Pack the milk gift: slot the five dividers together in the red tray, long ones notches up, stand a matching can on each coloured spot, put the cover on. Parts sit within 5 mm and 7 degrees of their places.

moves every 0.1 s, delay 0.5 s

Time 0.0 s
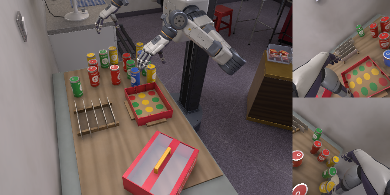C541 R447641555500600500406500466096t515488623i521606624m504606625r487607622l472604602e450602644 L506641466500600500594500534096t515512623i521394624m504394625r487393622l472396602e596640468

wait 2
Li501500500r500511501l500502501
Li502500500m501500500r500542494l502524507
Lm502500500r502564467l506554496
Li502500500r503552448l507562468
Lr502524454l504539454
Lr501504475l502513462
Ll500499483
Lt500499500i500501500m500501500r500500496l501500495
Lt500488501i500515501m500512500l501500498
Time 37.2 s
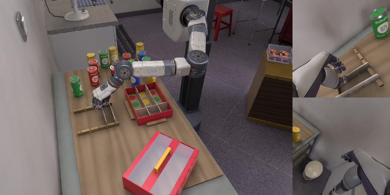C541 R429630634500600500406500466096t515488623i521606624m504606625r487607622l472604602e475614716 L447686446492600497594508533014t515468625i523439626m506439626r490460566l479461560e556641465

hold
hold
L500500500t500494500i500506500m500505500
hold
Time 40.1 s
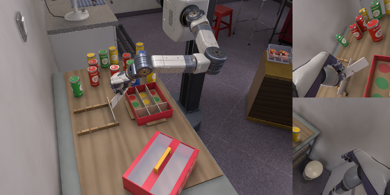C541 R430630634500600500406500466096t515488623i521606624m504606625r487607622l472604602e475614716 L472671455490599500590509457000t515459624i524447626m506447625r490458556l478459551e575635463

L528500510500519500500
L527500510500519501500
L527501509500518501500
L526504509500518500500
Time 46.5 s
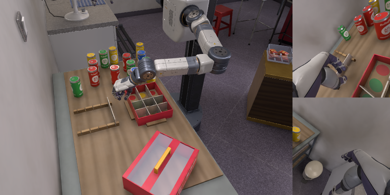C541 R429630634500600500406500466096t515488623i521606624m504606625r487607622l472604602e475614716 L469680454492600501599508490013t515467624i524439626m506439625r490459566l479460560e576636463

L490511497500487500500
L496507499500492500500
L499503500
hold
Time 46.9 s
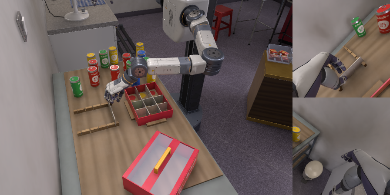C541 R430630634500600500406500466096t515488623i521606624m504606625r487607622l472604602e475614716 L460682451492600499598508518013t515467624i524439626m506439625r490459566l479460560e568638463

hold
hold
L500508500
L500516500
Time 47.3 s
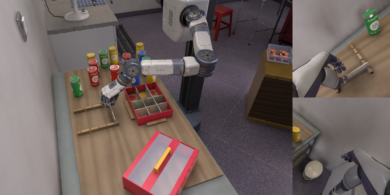C541 R429630634500600500406500466096t515488623i521606624m504606625r487607622l472604602e475614716 L456685450493600498594508534013t515467624i524439626m506439625r490459566l479460560e565639464

L500520500
L500518500
L500512500
hold
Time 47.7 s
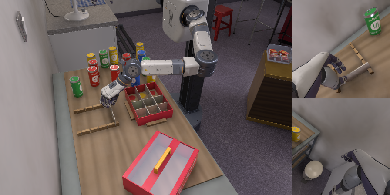C541 R430630634500600500406500466096t515488623i521606624m504606625r487607622l472604602e475614716 L456687450493600498594508534013t515467624i524439626m506439625r490459566l479460560e565639464

hold
hold
L500501500t500496500i500506500m500504500
hold
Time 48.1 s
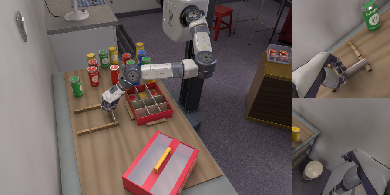C541 R429630634500600500406500466096t515488623i521606624m504606625r487607622l472604602e475614716 L456694450493600498594508534013t515467624i524439626m506439625r490459566l479460560e565641464

L500501500t500496500i500506500m500505500
Lt500496500i500506499m500505500
Lt500496500i500505500m500505500
Lt500496500m500505500
Lt500496499i499502499m500501499r500500499
L500498500t501489496i498506497m500503497r500500497l500500498
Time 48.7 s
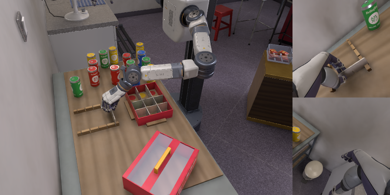C541 R429630634500600500406500466096t515488623i521606624m504606625r487607622l472604602e475614716 L456694450493600498594508534006t515464624i524444626m506443625r490459566l479460560e565642464

L500488500500501500500t502482492i497509495m499506495
L501476500499502500500t502481492m499508496r500500497l500500497
L503472502499508500500i497511495m499509496r500500497
L505474504499515500500l501500498
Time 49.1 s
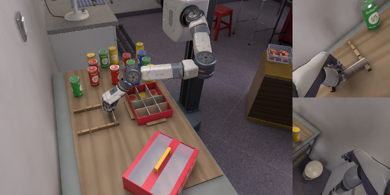C541 R430630634500600500406500466096t515488623i521606624m504606625r487607622l472604602e475614716 L456694450493600498594508534000t515462625i524448626m506447626r490459566l479460560e565642464

L509480506499518500500r500500497l501499498
L512484508499519500500i498511496m500508496r500500497l501499498
L515488511500519500500
L517491513500519500500r499500497l500500498
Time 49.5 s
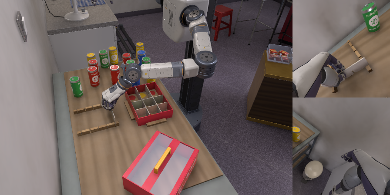C541 R429630634500600500406500466096t515488623i521606624m504606625r487607622l472604602e475614716 L456688450493600497595508531000t515460624i523448625m505447624r490460563l479460557e566639464

L518493513499519500500
L518495513499519500500r500499498l499500498
L518497513499519500500
L518497513500519500500
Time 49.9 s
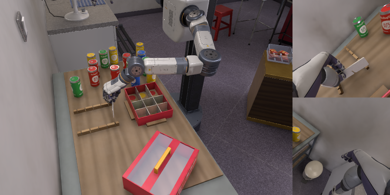C541 R429630634500600500406500466096t515488623i521606624m504606625r487607622l472604602e475614716 L460680453492600498599508506000t515460624i524448625m506448625r491459560l479460554e571637463

L518498513500519500500r499499499l500499499
L519499514499519500500
L519500514499519500500
L519500513499519500500r500499499
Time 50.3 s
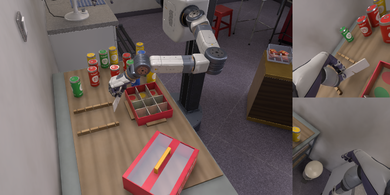C541 R430630634500600500406500466096t515488623i521606624m504606625r487607622l472604602e475614716 L468677458491600499597508479000t515460624i525449625m506447625r490459557l478459552e576635463

L519500514500519500500
L519500514500519501500
L518500514500519501500
L518500513499519500500
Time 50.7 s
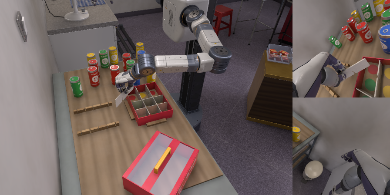C541 R429630634500600500406500466096t515488623i521606624m504606625r487607622l472604602e475614716 L475676464491600499588508454000t515460624i525449625m506447625r490458556l478459551e581634464

L518500513499518500500
L519500513500518500500
L519500513500519501500
L518500513500519501500
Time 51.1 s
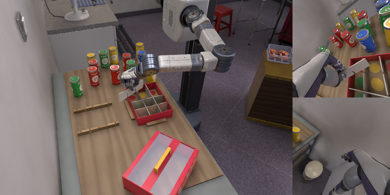C541 R429630634500600500406500466096t515488623i521606624m504606625r487607622l472604602e475614716 L483677470490599501573508432000t515460624i525449625m506447625r490457556l478458551e584632464

L515500512500516500500
L512500509500512500500
hold
L502500501500502500500
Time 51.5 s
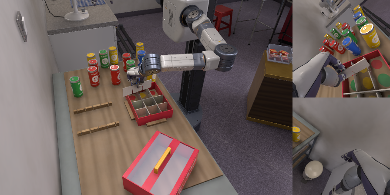C541 R429630634500600500406500466096t515488623i521606624m504606625r487607622l472604602e475614716 L491676475490599503552508415000t515460624i525449625m506447625r490457556l478458551e585632464

hold
Lt503482493i496511495
hold
L500502500501498500500
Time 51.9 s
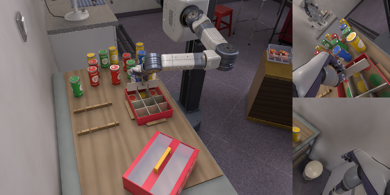C541 R429630634500600500406500466096t515488623i521606624m504606625r487607622l472604602e475614716 L497676479489599505533508406000t515460624i525449625m506447625r490457556l478458551e586631464

L500506500502496500500
L501511500502495501500
L501514500
L501512501500499500500
L501506501500500499500
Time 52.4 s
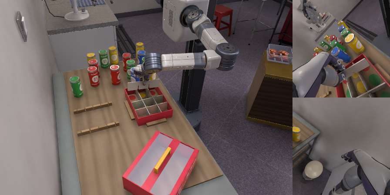C541 R429630634500600500406500466096t515488623i521606624m504606625r487607622l472604602e475614716 L497677480489599505533508406000t515460624i523449625m506448625r490457556l478458551e586631464

L500504501501500497500
L498505499502500494500
L497506499502500493500e487504497
L497505499e492502499
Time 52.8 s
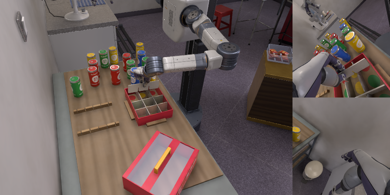C541 R430630634500600500406500466096t515488623i521606624m504606625r487607622l472604602e475614716 L497681480488599506537510408000t515460624i523449625m506448625r490457556l478458551e588631465

L498506499
L501512500
L501518500
L500521500m500507497
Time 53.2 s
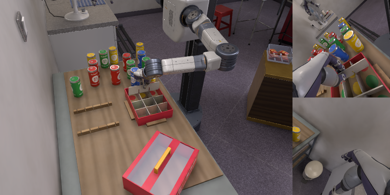C541 R430630634500600500406500466096t515488623i521606624m504606625r487607622l472604602e475614716 L497683480494600508538510408000t515460624i523449625m506448625r490457556l478458551e584633464

L499519500
L500514500
L500508500
hold
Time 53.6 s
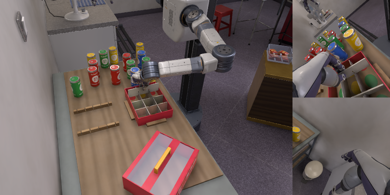C541 R430630634500600500406500466096t515488623i521606624m504606625r487607622l472604602e475614716 L497687480497600509538509408000t515460624i523449625m506448625r490457556l478458551e583634464

hold
hold
Lt501491497i499506498m499504498
Lt499500500i500501500m500501500
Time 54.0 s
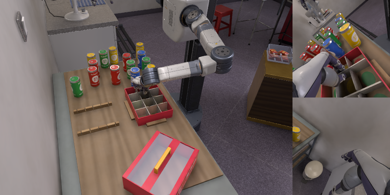C541 R429630634500600500406500466096t515488623i521606624m504606625r487607622l472604602e475614716 L497694480497600509538509408000t515460624i523449625m507447625r490457556l478458551e583635464

Lt500502500i500498500m500498500
Lt500504500i500496500m500496500
Lt500510500i500486500m500488500r500501502l500500501
Lt501523500i500475500m500477500r500503503l500500503
Lt500528500i500472500m500473500r500502506l500501503
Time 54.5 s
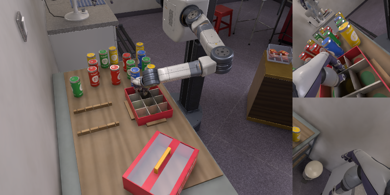C541 R430630634500600500406500466096t515488623i521606624m504606625r487607622l472604602e475614716 L497694480496600508538509408000t515461624i523448626m506447625r490457556l478458551e583635464

Lt500520500i500479500m500479500r500501504l501502505
Lr500500503l501501503
Lr500500502l500500503
Lr500500502l500500502
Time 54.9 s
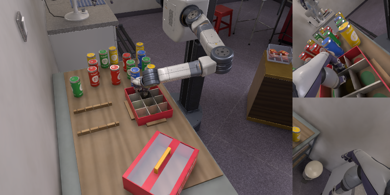C541 R429630634500600500406500466096t515488623i521606624m504606625r487607622l472604602e475614716 L497694480496600508538509408021t515472624i523435626m507435625r490459557l478459552e583635464

Lr500500502
Lr500500502
Lr500500502l501500501
Lr500500502
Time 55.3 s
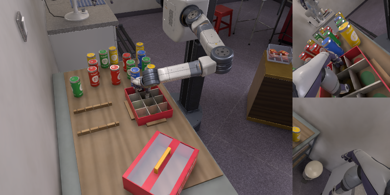C541 R429630634500600500406500466096t515488623i521606624m504606625r487607622l472604602e475614716 L497694480496600508538509408062t515492624i524415626m507415625r490460562l478460557e583635464

hold
L500492500l500501501
L500479500500498500500
L497466503500494500500
L491456508499488499500
L482455515498484499500
L473463524498483499500
